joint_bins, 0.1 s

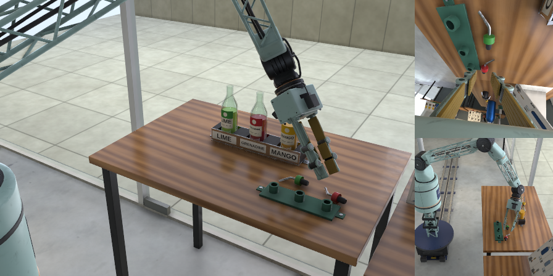R joints 18 62 84 -56 51 125, 804 -483 89, -22 -61 -76, 97 -21 -11, 46. Torso joints 220. Base. Camera -280 -825 747, 73 51 -46, 57 -82 -1

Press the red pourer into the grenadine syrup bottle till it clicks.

129 130 127 128 128 129 67 128 128 128 128
